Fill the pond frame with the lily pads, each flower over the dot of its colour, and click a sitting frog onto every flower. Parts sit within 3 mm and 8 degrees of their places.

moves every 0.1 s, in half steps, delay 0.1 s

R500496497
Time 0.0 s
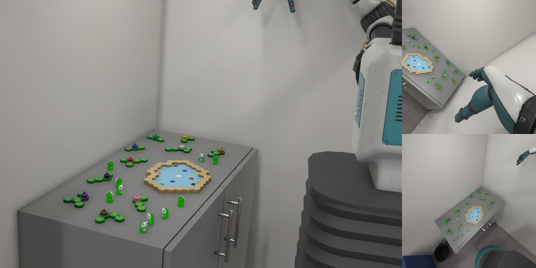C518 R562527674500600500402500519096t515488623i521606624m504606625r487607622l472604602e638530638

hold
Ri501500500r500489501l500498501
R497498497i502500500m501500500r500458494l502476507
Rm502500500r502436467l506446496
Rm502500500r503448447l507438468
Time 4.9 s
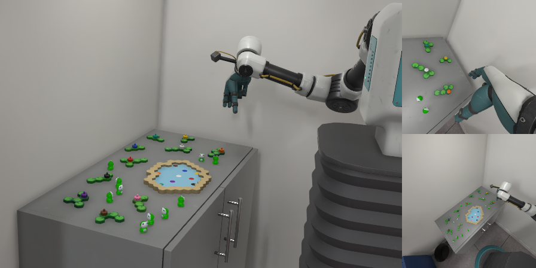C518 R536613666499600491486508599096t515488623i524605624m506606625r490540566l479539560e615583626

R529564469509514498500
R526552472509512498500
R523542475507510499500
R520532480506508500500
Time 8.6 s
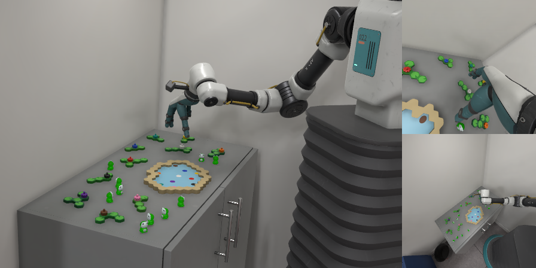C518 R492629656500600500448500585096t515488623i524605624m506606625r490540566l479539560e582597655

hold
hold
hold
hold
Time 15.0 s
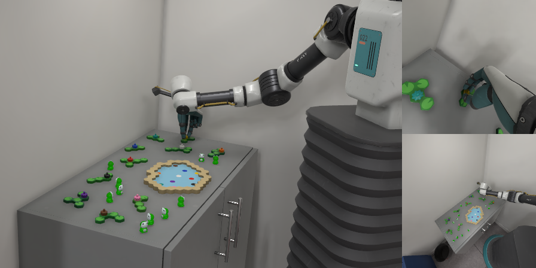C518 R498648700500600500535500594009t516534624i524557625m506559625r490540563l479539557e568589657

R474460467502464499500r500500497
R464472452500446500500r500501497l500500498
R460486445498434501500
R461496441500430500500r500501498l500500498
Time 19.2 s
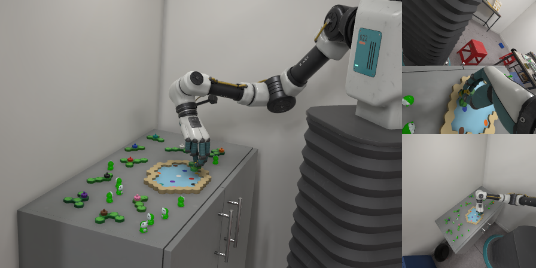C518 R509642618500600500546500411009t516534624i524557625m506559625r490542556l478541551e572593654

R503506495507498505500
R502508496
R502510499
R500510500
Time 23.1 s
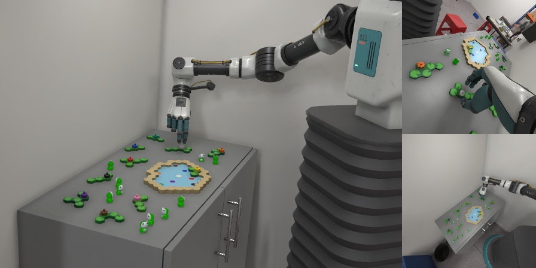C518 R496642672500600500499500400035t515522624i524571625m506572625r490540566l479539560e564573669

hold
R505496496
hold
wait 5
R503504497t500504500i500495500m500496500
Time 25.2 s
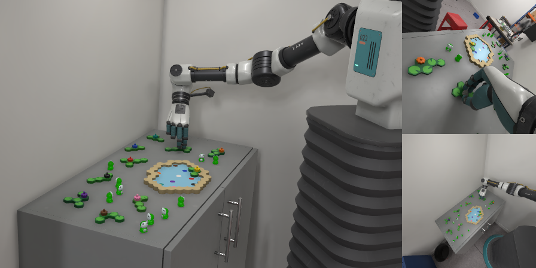C518 R496648672500600500499500400011t515529625i524555626m506555625r490540566l479539560e561576665

R504500499t500505499i499497499m500500499
R503490495500502500500t501510498i499495499m500499499r500500498l500500499
R499478487500506500500t501515496i499493498m500498498r500500497l500500497
R487464464500518500500t501512497m500496498l501500497
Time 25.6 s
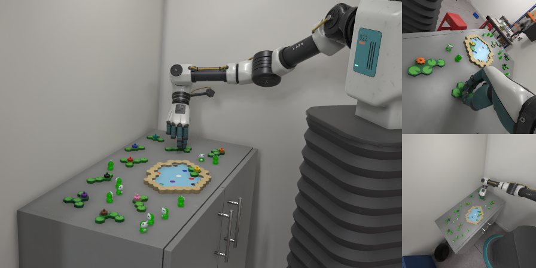C518 R496647672500600500498500400010t515530624i524555626m506555625r490540565l479539559e562575665

R477458435500534500500r500500497
R473468402500550500500t502508498r500500497l501501498
R474484385500560500500t502509498l500500498
R481494378500564500500t502511497r500500497l500500498
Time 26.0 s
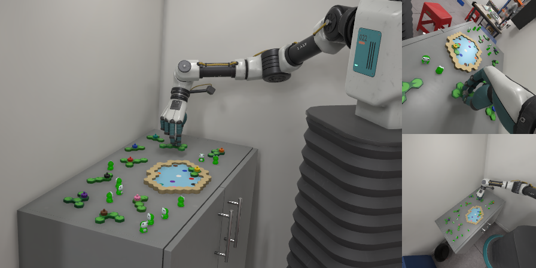C518 R491642658500600501473501404009t514531624i525554626m506554625r490540562l479540556e570573672

R488498377498564501500t502512497i497492497m499495498r500500497l500500498
R499498384498560501500l500501498
R509498386498560501500t503512497r500501497l500501498
R519496388500558503500l500501498
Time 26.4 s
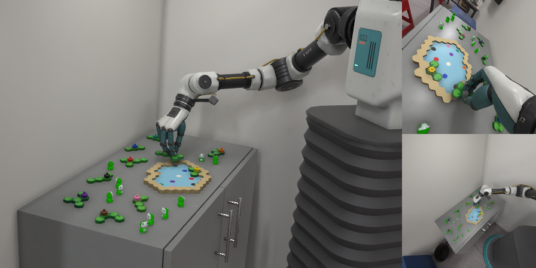C518 R489642635501600500435501424009t514531624i524554626m506554625r490540559l479540553e579580672

R529496384500560503500
R531496401500552500500
R525496431500540500500t502512497r500501499l500501499
R515498460500524500500
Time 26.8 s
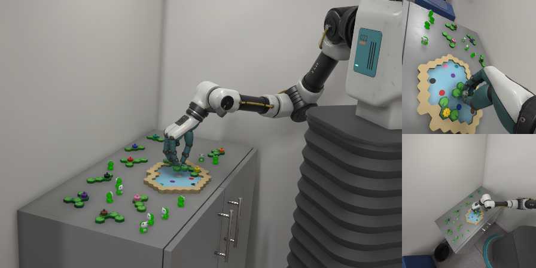C518 R495641614500600499412500453009t515531624i524554626m506554625r490541557l478541551e590600654

hold
Rm500497498r499502499
hold
hold
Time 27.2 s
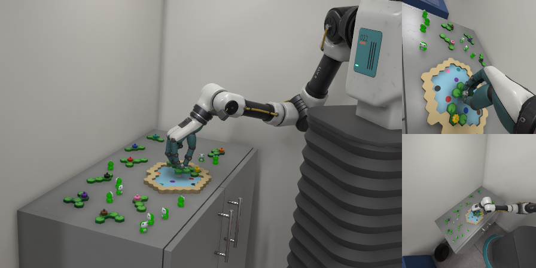C518 R496641611500600499408500460009t515531624i524554626m506554625r490542556l478542551e593605646

R500496497
hold
hold
hold
hold
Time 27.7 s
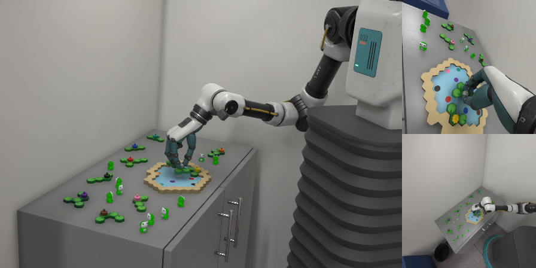C518 R496641611500600499409500460009t515531624i524554626m506554625r490543556l478542551e592605646

hold
R500500500
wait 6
R499500498498506501500
R496502498493514504500
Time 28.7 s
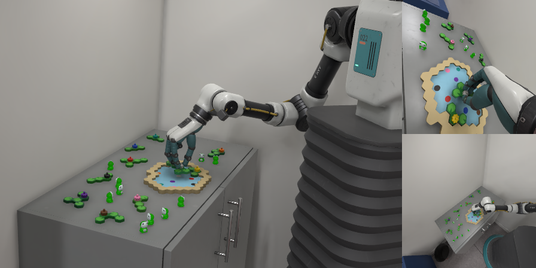C518 R496642611500600499409500460009t515531624i524554626m506554625r490543556l478542551e593605646

R495506497490518504500
R497508497
R500510497
R500510497
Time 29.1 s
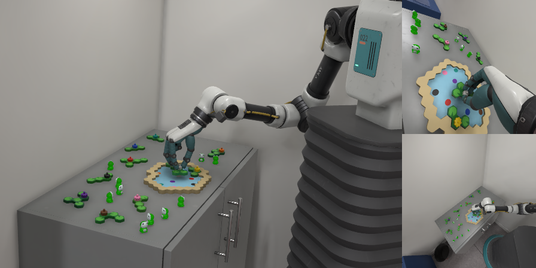C518 R495643611498600495405496468009t515531624i524554626m506554625r490543556l478542551e594606645

R502510499
R502510499
R502510499
R500508497
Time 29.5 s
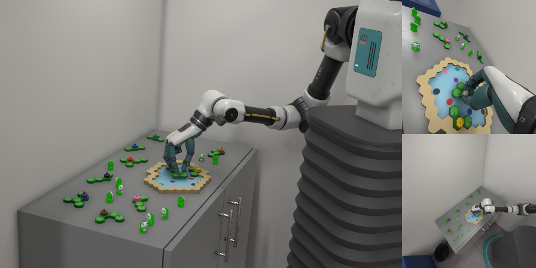C518 R495646611498600495405496468009t515531624i524554626m506554625r490543556l478542551e595606644

hold
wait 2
R502498499
hold
hold
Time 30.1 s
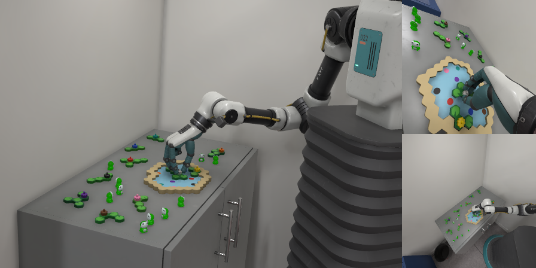C518 R495647611498600494405496468009t515531624i524554626m506554625r490543556l478542551e595607644

R500496497t501511497m500498499
R500494497t501505499i499496499m500499500
R499490498t500499500i500501500m500501500
R498486501500502500500t500497500i500503500m500502500
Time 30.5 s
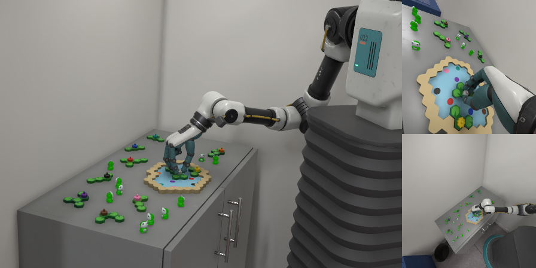C518 R495646610498600495405497468010t514530624i524555626m506555625r490543556l478542551e595607644

R496480514500510500500t500495500i500504500m500504500
R491476535500520500500t501488500i501516500m500516500r500499502l500499501
R481480570502536499500t501490500i500516499r500498506l501498505
R472488599504552499500t501497500i500512499r500499504l500499504
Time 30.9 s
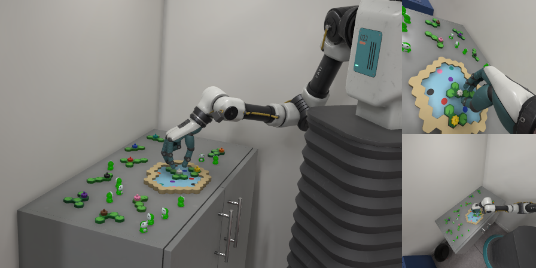C518 R493643615498600495403496477028t515522625i524565626m506564625r490542557l478541551e594605647

R468494618504564499500i499504499r501497504l501498504
R464496627504568499500m501501500r500498504l501499505
R463496628503568497500l501499504
R463496628503570497500r500500502
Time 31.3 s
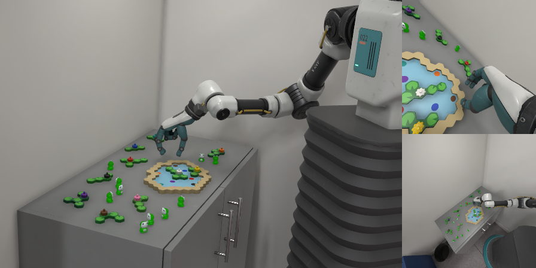C518 R487642639498600498402498520035t515521625i523572625m506571625r490539563l479539558e591598657

R461494629503570497500r500500502l500500501
R463496628503570497500l500500501
R463494631503570497500r500501501
R466496628503570497500r500501501
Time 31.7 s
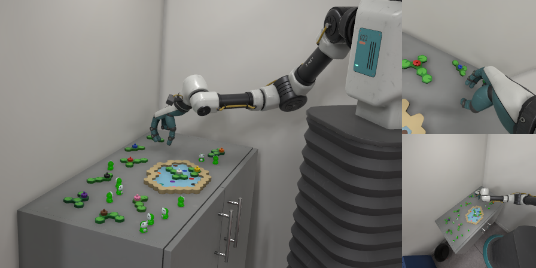C518 R479642666499600499423500563035t515522625i523572625m507571625r490539565l479539559e581593660

R466496622502566499500
R468496613503562500500
R477496586503548500500
R485498556502532499500
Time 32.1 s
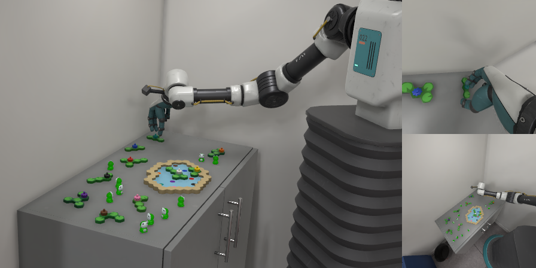C518 R472641690500600500457500590035t515522625i523572625m507571625r490540566l479539560e566590654

R494498527500516500500
hold
hold
hold
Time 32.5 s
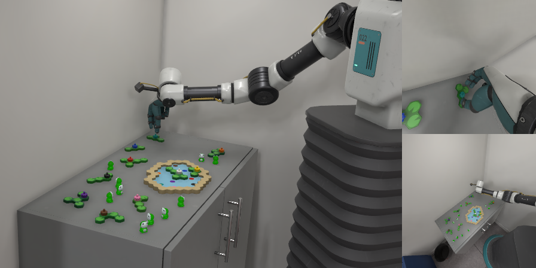C518 R471642696500600500467500594035t515522625i523572625m507571625r490540566l479539560e558587651

hold
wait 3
R504494499
hold
R504494499
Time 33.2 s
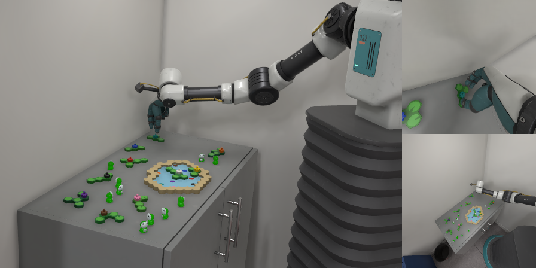C518 R471642695500600500467500594035t515522625i523572625m507571625r490540566l479539560e558587651

hold
hold
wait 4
R502506499t500505500i500496500m500495500
R502516499
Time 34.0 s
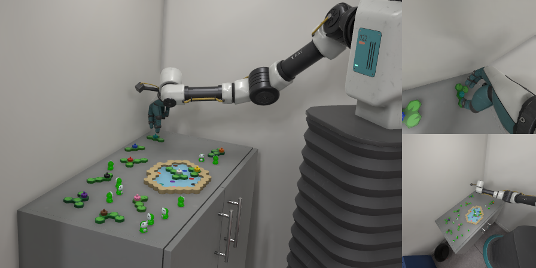C518 R471641696500600500467500594035t515522625i523572625m507571625r490540566l479539560e559587651

R503524497t500505500i500496500
R503522500t500505500i500496500m500495500
R503516500t500505500i500496500m500495500
R502508499t500505500i500496500m500495500
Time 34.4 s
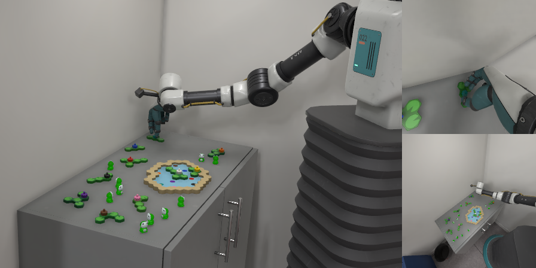C518 R471647696500600500467500594023t515528625i523567625m507565625r490540566l479539560e557588649

R503502497t500504500i500496500m500495500
R503498497t499505500i500496500m500495500
R503498497t499505500i500495500m500495500
R503500497t499500500i500495500m499500500
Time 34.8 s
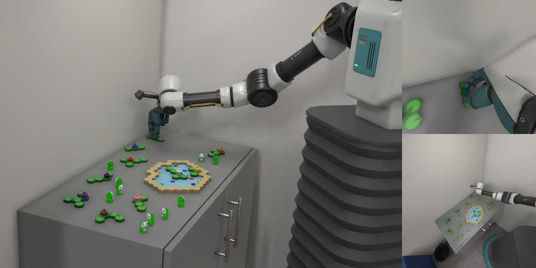C518 R471648696500600500467500594013t515533625i523562625m507560626r490540566l479539560e557588648

Ri500495500m500501499
Ri500495500
Rt500504499i500499500m500499500
Rt501509498i500499499m500496499r500500499l500500499
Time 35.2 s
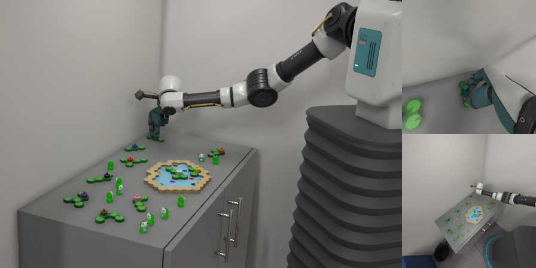C518 R471648696500600500467500594012t515531625i524556626m507560625r490540566l479539560e557588647

R505488496t502514496i499498498m500494498r500500497l501500497
R505476488500502500500t502514496i499496498
R505464464500504500500i499495498r500500497
R510462433500508500500m499494497r500500497l501500497
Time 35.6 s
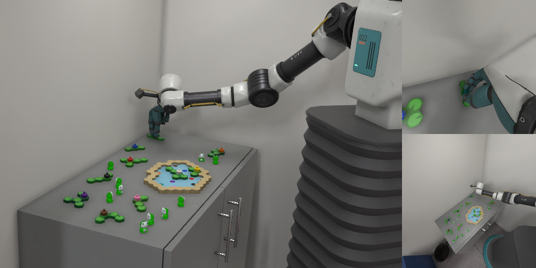C518 R471646694500600500467500595009t515535624i524558625m507560625r490540563l479539557e558588648

R514472400500510500500
R517484379500512500500r500500497
R517496368499512498500t500511497r500500497l500500498
R516498369499512498500
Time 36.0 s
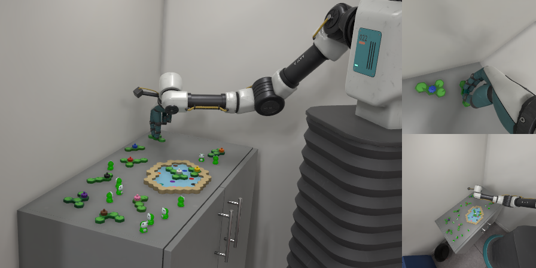C518 R474642674500600501474499597009t515535624i524557625m506560625r490540560l480539554e562594644

R513496369500512500500
R515496368500512500500r500501498l500501498
R517498368500514500500
R516498369500514500500
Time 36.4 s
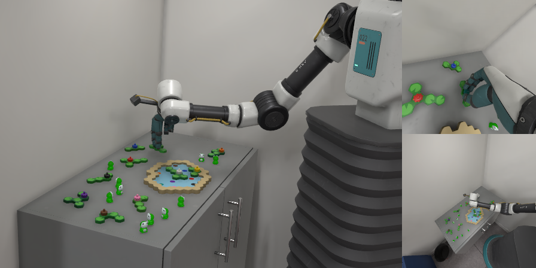C518 R476642648500600501483499598009t515535625i524557625m506560625r490540558l479540552e562600628

R517498368499512498500r499501499l500501499
R516498369499512498500
R517498371500512500500
R517498371500512500500m500493498r500502499l500501500
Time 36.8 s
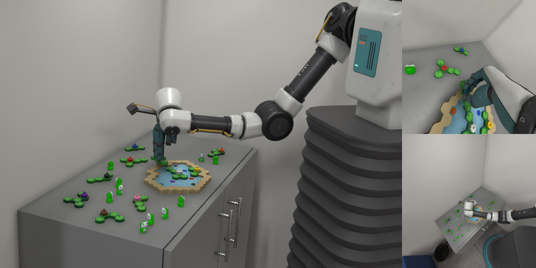C518 R479642622500600500492500600009t515535625i524557625m506560625r490541556l478541551e562603608

R517496376500512500500
R515496383500512500500
R512496413500510500500
R508498442
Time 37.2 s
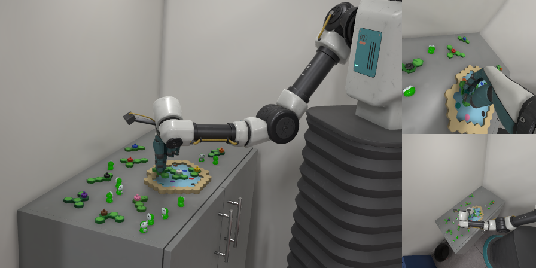C518 R482642598500600501500499600009t515535625i524557625m506560626r490543556l478542551e561599589

R506498476
hold
R503496500
hold
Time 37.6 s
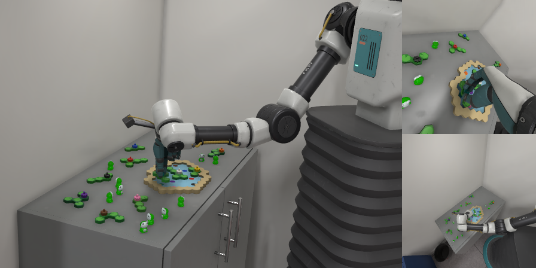C518 R483642593500600501501499600009t515535625i524557625m506560626r490543556l478542551e561598584

hold
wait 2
R502498499499498498500
R503502497499494493500
R503506497499494490500
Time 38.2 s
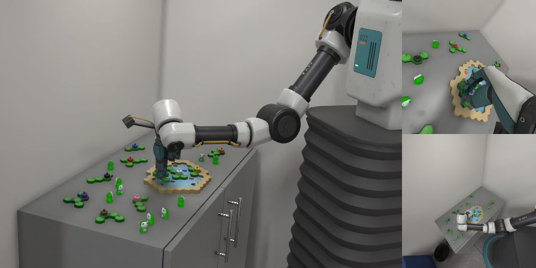C518 R483642593501600500500500600009t515535625i524557625m506560626r490543556l478542551e561598584

R504508499
R503508500
R504510499
R503510497
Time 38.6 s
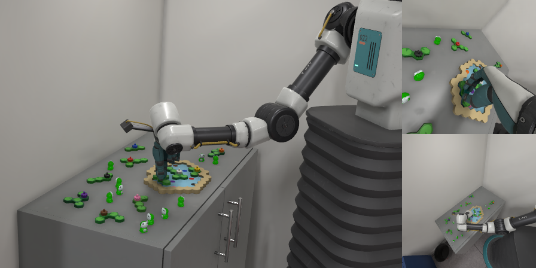C518 R483644593505600500498500600009t515535625i524557625m506560626r490543556l478542551e560597585

R500508497t500511496i499496499m500492496
R499504496
R500502497
R500502497
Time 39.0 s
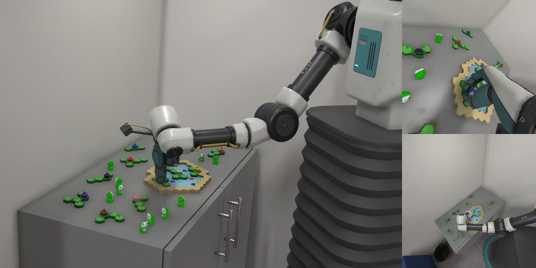C518 R483646592505600500498500600009t515534624i524557625m507559625r490543556l478542551e560597584

R502502499
hold
R502500499
R502498499
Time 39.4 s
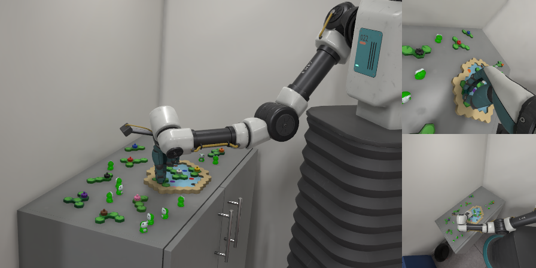C518 R483647592505600500498500600009t515534624i523557625m507559625r490543556l478542551e560597584

hold
hold
R503496497t500508498i500498499m500496498
R503492497t500502500i500499500m500499500
R502490499t500498500i500502500m500501500
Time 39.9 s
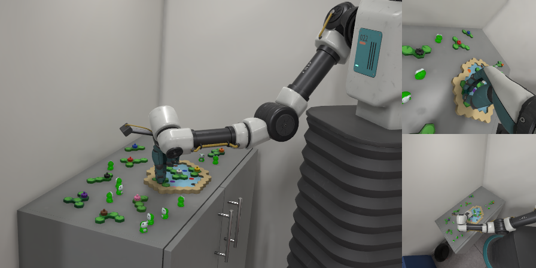C518 R483647592505600500498500600009t515534624i524557625m507559625r490543556l478542551e560597584

R503486500t500496500i500504500m500503500
R501478502t500494500i500508500m500506500r500500501l500500501
R497472508501496502500t500488499i500514500m500513499r500498504l500499504
R484474527500486503500t500491500i500511501m500509500r500499503l500499503
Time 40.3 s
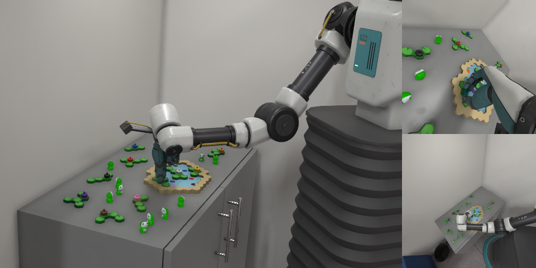C518 R483645592505600500498500600017t515530625i524561625m507563625r490543556l478542551e560597584

R468480552500476503500i500506500r500498506l501498505
R454488578498464504500t500499500r500500504l500500503
R441492597500456506500r500500504l500500503
R435496605500452506500r500500502l500500502
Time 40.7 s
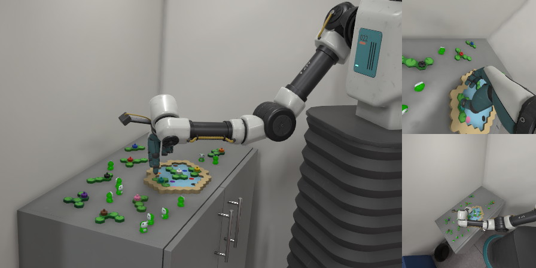C518 R477641602503600500483500599035t515521624i524571625m507572625r490541562l478540556e559598591

R435496605500450506500r500500502
R438496599498452504500r500500502
R443496593500456503500r500500502l501500501
R456498568500468503500r500499501
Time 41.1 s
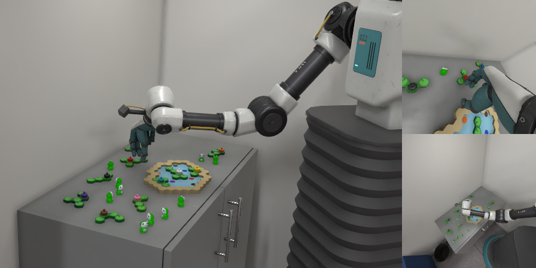C518 R463641623501600500451500587035t515522624i524571625m507572625r490541565l478540558e556599608

R473504545501478502500r500499501
R489504518l500499501
hold
R502496499498500501500
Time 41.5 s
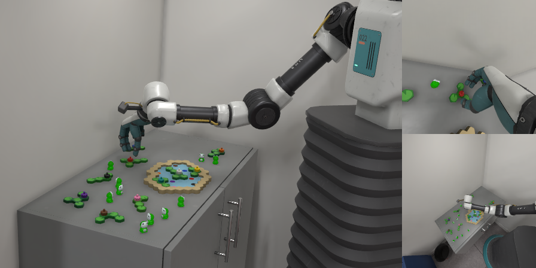C518 R456642634500600500437500578035t515522624i524571625m507572625r490540566l479540559e553596616

hold
hold
hold
R502506499t500505500i500496500m500495500
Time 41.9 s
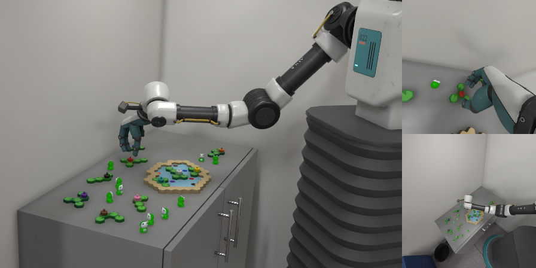C518 R456642634500600499437500578035t515522624i524571625m507572625r490540566l478539560e553596616

R500516497503500500500
R502522496i500496500m500495500
R503522497t500504500i500496500m500495500
R504516499t500504500i500496500m500495500
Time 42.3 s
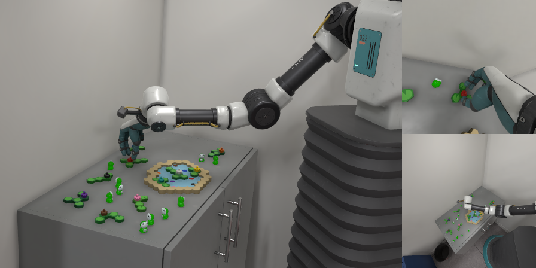C518 R456646633500600501437499578025t515527624i524567625m507567625r490540566l478539560e553596615

R503508500i500496500m500495500
R502500499t500504500i500496500m500495500
R502498499t500504500i500496500m500495500
R502500499t500504500i500496500m500495500
